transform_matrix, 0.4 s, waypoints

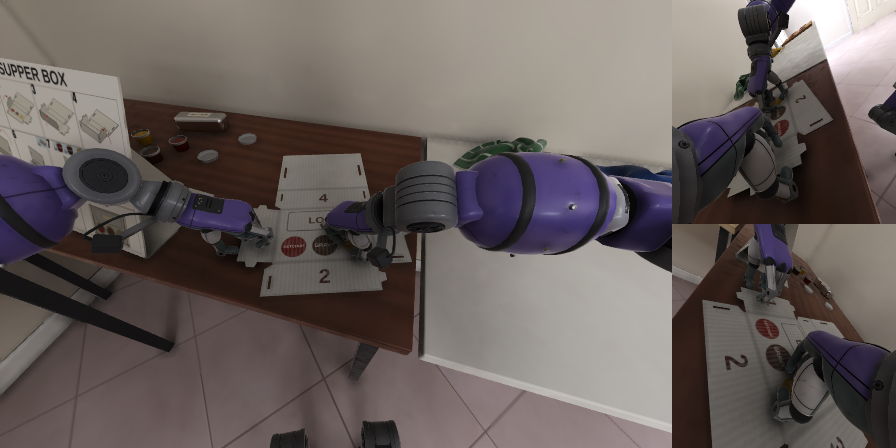R 447 -46 796, 1 0 -100, 73 68 0, 13, tips 16 27 105, 18 66 106, 6 43 72, -10 41 65. L 450 138 810, 1 -14 -99, -9 99 -14, 19, tips 16 -22 107, 17 -70 108, 6 -43 74, -10 -40 66. Base. Head -5 50. Camera 196 -6 1174, 64 -6 -77, -9 -100 0
right matrix: -0.684 0.730 0.007 0.447 0.730 0.684 -0.001 -0.046 -0.005 0.004 -1.000 0.796; gripper: 0.013; thumb: 0.016 0.027 0.105; index: 0.018 0.066 0.106; middle: 0.006 0.043 0.072; ring: -0.010 0.041 0.065
left matrix: -0.996 -0.093 0.013 0.450 -0.094 0.986 -0.138 0.138 0.000 -0.138 -0.990 0.810; gripper: 0.019; thumb: 0.016 -0.022 0.107; index: 0.017 -0.070 0.108; middle: 0.006 -0.043 0.074; ring: -0.010 -0.040 0.066
base: 0.000 0.000 0.000
head: -0.088 0.872

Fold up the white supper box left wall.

right matrix: -0.686 0.727 0.000 0.446 0.727 0.686 -0.006 -0.046 -0.004 -0.004 -1.000 0.790; gripper: 0.015; thumb: 0.017 0.026 0.106; index: 0.018 0.068 0.107
left matrix: -0.996 -0.092 0.020 0.451 -0.094 0.986 -0.140 0.132 -0.007 -0.142 -0.990 0.820; gripper: 0.005; thumb: 0.017 -0.029 0.105; middle: 0.006 -0.043 0.075; ring: -0.010 -0.040 0.067
